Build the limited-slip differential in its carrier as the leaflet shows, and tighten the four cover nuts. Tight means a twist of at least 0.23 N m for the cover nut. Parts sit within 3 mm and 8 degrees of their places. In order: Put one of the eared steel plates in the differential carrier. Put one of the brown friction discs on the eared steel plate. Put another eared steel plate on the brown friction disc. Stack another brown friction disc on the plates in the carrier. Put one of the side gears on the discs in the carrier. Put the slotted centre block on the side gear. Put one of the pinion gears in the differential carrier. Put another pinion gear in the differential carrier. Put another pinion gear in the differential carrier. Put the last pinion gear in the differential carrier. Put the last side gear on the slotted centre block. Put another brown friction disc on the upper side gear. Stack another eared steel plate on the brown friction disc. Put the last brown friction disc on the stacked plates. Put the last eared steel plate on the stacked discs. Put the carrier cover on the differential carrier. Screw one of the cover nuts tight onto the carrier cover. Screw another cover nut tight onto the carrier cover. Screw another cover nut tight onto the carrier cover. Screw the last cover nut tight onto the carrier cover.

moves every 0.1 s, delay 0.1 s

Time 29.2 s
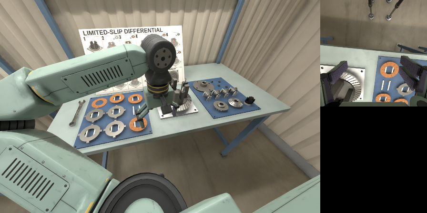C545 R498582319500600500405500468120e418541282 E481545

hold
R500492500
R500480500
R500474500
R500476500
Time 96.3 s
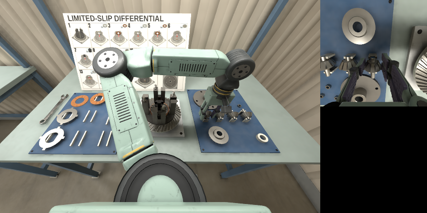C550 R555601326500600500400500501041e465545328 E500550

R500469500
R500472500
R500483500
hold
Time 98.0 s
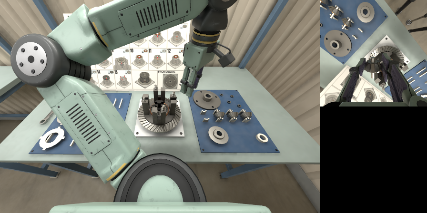C550 R525562329500600500433501425041e443530304 E500550

R437501506500461501500
R443505506500464501500
R461517504499473501500
R480527502500484501500
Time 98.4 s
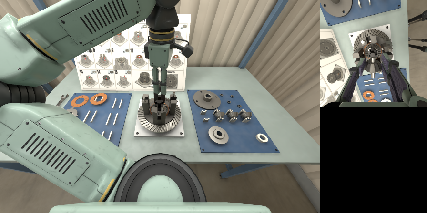C550 R499562331501600500484500401041e428532283 E500550

R495525501500493501500
R499516501
R500507500
hold
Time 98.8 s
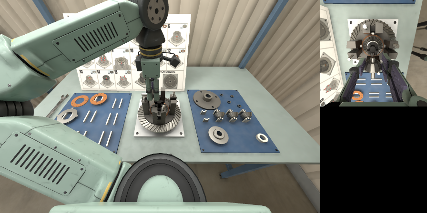C550 R493572332500600500499500400041e424535279 E500550

hold
R500505500
R500511500e499502499
R500517500e498504499
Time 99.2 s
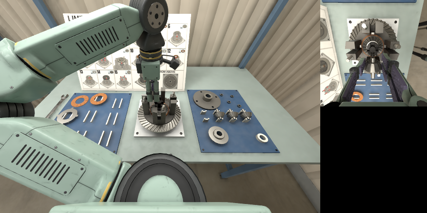C550 R493574332500600500499500400041e424536279 E500550

R500519500e496506499
R499520500
R498520501
R499517500
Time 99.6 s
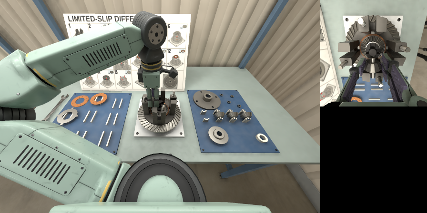C550 R493583332500600500499500400041e423538279 E500550

R500513500
R500508499
R500505500
hold
